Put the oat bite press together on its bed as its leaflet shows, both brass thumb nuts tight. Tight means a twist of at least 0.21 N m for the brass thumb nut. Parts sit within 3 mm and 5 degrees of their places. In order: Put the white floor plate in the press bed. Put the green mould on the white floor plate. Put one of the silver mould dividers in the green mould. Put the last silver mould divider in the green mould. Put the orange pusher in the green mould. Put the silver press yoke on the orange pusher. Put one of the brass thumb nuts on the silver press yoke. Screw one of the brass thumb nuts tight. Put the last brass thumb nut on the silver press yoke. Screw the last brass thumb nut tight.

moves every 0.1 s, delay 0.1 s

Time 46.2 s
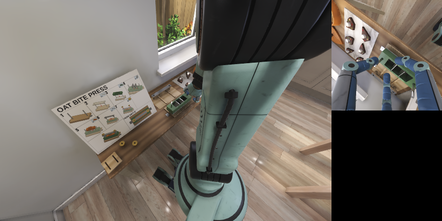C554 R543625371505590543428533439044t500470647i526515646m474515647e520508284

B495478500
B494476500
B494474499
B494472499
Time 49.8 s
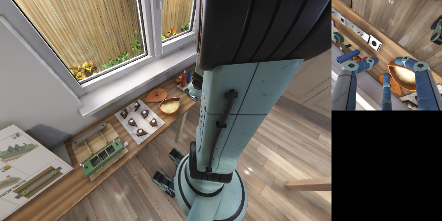C554 R543625371505590543428533439044t500470647i526515646m474515647e520508284

B497484500
B497486500
B497488500
B498490500
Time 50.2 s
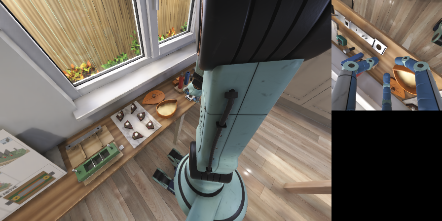C554 R543625371505590543428533439044t500470647i526515646m474515647e520508284

B498493500
B499496500
B500498500
hold
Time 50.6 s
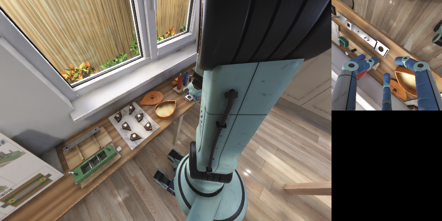C554 R542625371505590543428533439044t500470647i526515646m474515647e520508284

hold
hold
R500498500t500501500m501499500
R499489504t500502499i498499499m503498499
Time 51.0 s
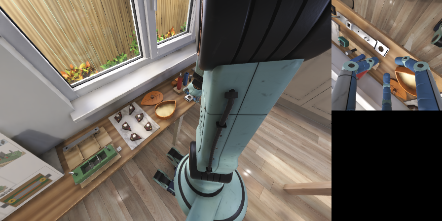C554 R543625371505590543428533439044t500470647i526515646m474515647e520508284

R498478509500499500500t500506498i493496498m507496498
R495473521500498500500t500501500i499499500m502499500
R492474534502498500500t500503499i496498499m504498499
R489481544505497501500t500499501i501500501m500500501
